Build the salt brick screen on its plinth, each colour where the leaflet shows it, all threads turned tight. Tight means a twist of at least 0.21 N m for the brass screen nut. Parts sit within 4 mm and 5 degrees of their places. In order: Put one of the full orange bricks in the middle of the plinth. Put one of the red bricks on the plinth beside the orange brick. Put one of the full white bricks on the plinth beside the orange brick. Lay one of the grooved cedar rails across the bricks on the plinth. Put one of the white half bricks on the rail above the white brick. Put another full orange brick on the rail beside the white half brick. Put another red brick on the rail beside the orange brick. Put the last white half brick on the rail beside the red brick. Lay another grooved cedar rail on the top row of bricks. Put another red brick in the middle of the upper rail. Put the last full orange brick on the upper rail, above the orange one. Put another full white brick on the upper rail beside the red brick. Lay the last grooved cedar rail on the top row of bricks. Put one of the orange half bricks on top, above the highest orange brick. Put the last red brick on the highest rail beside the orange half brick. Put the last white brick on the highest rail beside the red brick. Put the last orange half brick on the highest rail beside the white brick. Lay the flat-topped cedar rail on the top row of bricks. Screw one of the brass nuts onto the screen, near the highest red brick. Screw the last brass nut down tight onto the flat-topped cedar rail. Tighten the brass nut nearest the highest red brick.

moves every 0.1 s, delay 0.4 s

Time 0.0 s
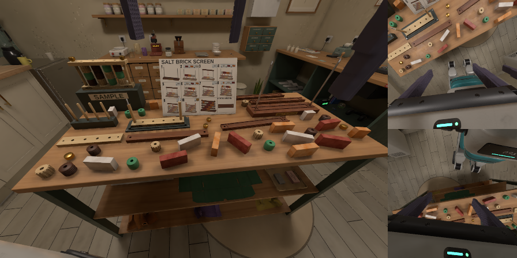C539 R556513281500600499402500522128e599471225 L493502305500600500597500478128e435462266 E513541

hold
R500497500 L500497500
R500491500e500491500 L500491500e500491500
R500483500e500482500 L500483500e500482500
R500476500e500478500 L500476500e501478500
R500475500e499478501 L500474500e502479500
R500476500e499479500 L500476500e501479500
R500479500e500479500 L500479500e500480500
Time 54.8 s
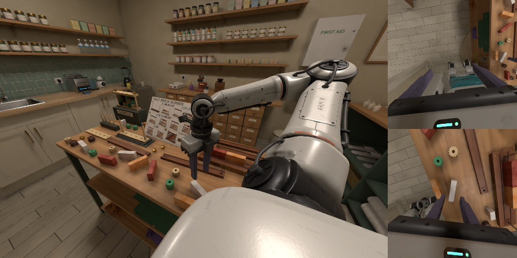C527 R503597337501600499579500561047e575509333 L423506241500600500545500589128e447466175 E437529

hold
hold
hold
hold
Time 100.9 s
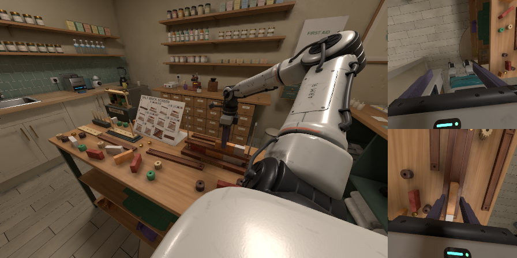C527 R538592387500600499545500589047e571495327 L423506241500600500545500589128e447466175 E437529

R496520448499497500500e516499479
R497520448499497500500e526511481
R497519450499496501500e527516483
R497517456e516509486
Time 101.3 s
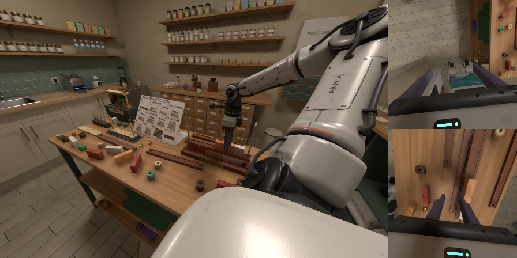C527 R536594366501600500540500591047e575488316 L423506241500600500545500589128e447466175 E437529

R497514465500498500500e506501490
R498509477500498499500e501498494
R499503490499499500500e499499498
hold
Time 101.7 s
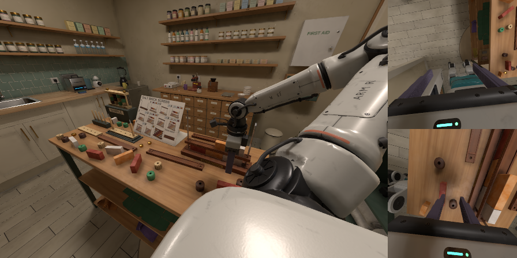C527 R535602345500600500536500593047e584493308 L423507241500600500545500589128e446466175 E437529

R500500500
hold
R500506500
R500517500
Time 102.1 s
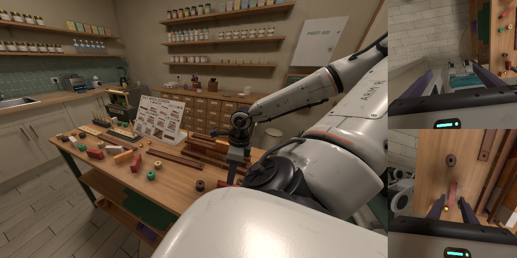C527 R535603341500600499535501594047e584492306 L423506241500600500545500589128e447466175 E437529

R501526500
R500531500
R500530500
R500524500
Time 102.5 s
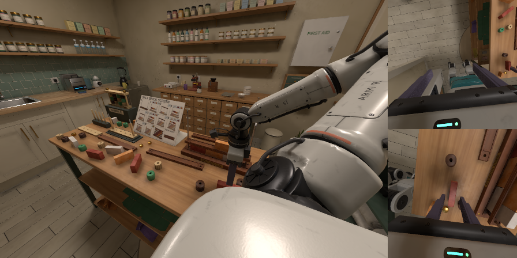C527 R535608341500600499535501594047e584493309 L423506241500600500545500589128e447466175 E437529

R500515500
R500506500
hold
hold
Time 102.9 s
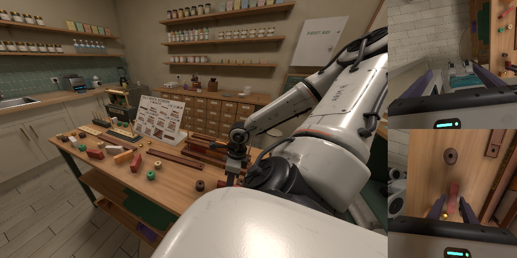C527 R535619341500600499535501594047e581497319 L423506241500600500545500589128e447466175 E437529

R500500500500500500460
R500500500500500500460
R500500500500500500460
R500500500500500500461
hold
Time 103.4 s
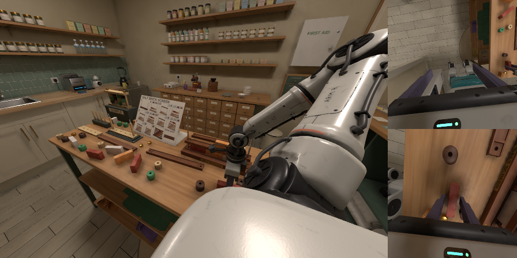C527 R535621341500600499535501594047e580497320 L423506241500600500545500589128e447466175 E437529

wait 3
R500486500
R500471500
R500458500
R499451503e517496467
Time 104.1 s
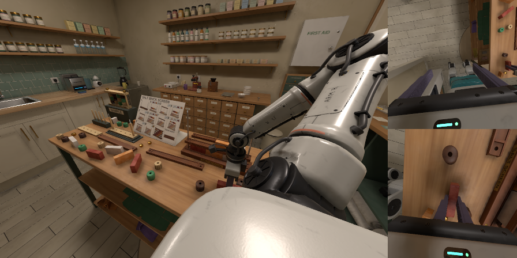C527 R535621341500600499535501594025e580497320 L423506241500600500545500589128e447466175 E437529

R495452515e522515482
R491459529500501500500e514523504
R486473541500502500500e498517524
R483484549500503500500e487511535
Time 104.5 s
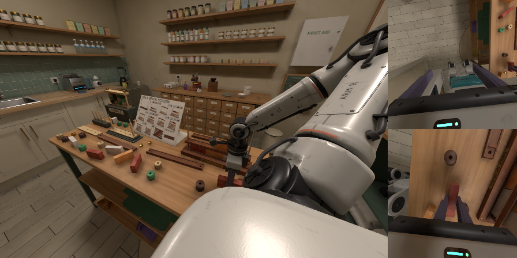C527 R535605342500600499535501594025e585493308 L423507241500600500545500589128e447466175 E437529

R483489552500503500500e482511539
R483490552501503500500e478508536
R483490552502503500500e476509534
R483490552501503500500
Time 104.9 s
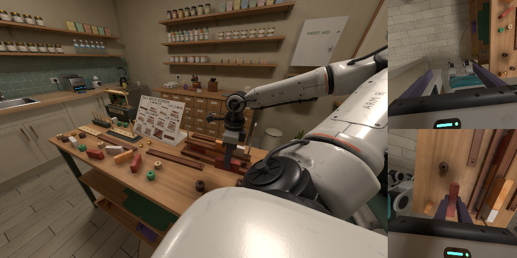C527 R530592355500600499537501593025e585500315 L423506241500600500545500589128e447466175 E437529

R483490551501503500500
R484490549
R487492540502502500500
R491494530502502500500
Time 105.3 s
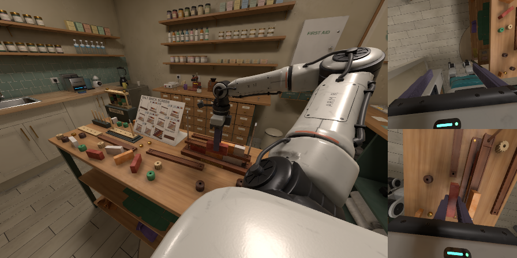C527 R521587380500600498542502591025e575506331 L423507241500600500545500589128e447466175 E437529

R495496517
hold
hold
hold
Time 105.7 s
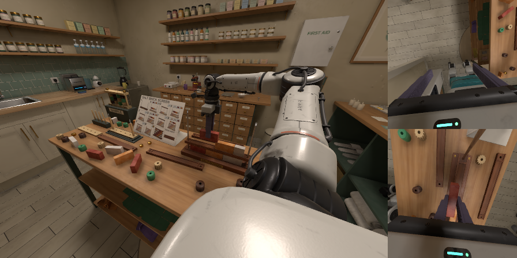C527 R516584398500600499545501590025e566516342 L423507241500600500545500589128e447466175 E437529

R499506501500501500500
R498514501
R499521500
R501523500
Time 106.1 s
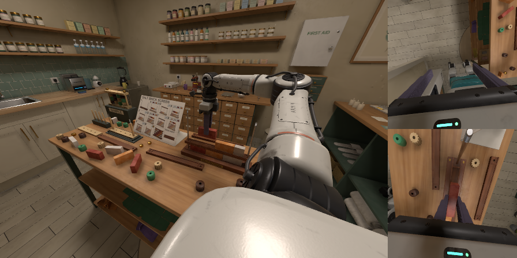C527 R515584399500600500545500590025e565516343 L423507241500600500545500589128e447466175 E437529

R502523499
R502520499
R501514499
R500509500
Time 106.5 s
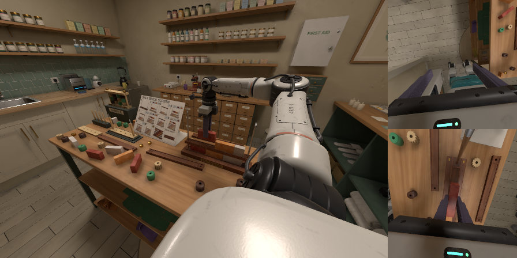C527 R515592399500600499545500589025e565519344 L423507241500600500545500589128e447466175 E437529

R500504500
hold
hold
R500502500500500500522
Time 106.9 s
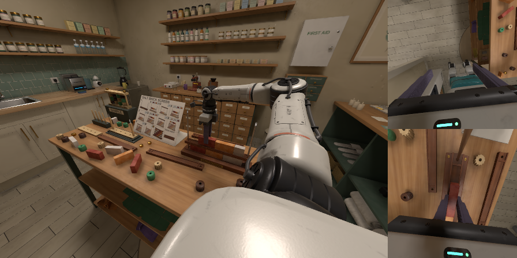C527 R515599399500600499545500589025e565520344 L423507241500600500545500589128e447466175 E437529

hold
hold
hold
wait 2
R500498500
